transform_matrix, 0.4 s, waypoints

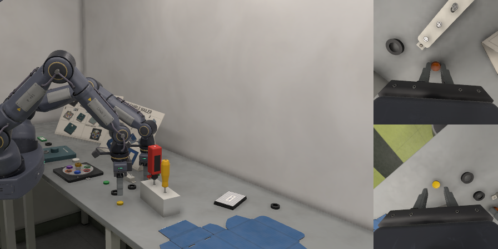R 491 -225 61, 0 0 -100, -1 100 0, 41. L 619 0 16, 0 0 -100, 33 94 0, 25. Base. Camera 443 -1583 651, 21 95 -24, 98 -21 4
right matrix: -1.000 -0.008 0.001 0.491 -0.008 1.000 -0.003 -0.225 -0.001 -0.003 -1.000 0.061; gripper: 0.041
left matrix: -0.943 0.333 0.003 0.619 0.333 0.943 0.003 0.000 -0.002 0.004 -1.000 0.016; gripper: 0.025
base: 0.000 0.000 0.000

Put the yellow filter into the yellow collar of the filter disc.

right matrix: -1.000 -0.008 0.001 0.491 -0.008 1.000 -0.005 -0.225 -0.001 -0.005 -1.000 0.061
left matrix: -0.943 0.333 0.002 0.619 0.333 0.943 0.003 0.001 -0.001 0.004 -1.000 0.020; gripper: 0.018
